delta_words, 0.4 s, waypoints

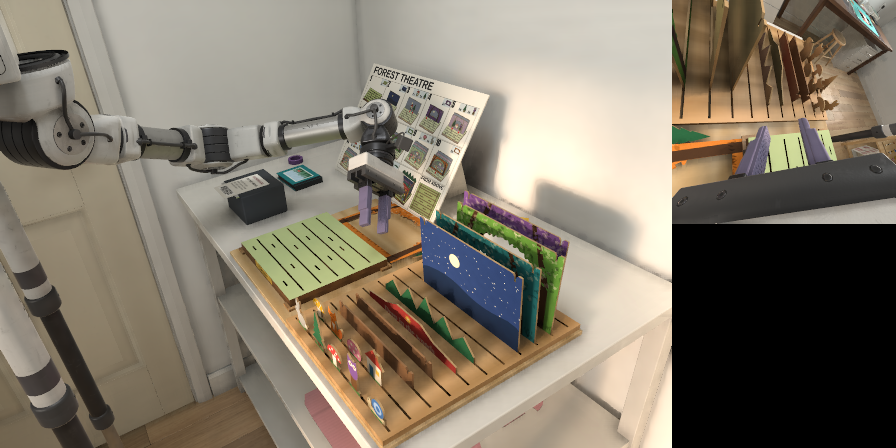R 27 480 817, -13 62 -78, -66 -64 -40, 38. Base. Camera 591, -5 50 86, 100 9 0

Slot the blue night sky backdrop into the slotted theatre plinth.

R right 18 down 13 away 6 tipaway 2 cw 26 tipright 17 B500500500
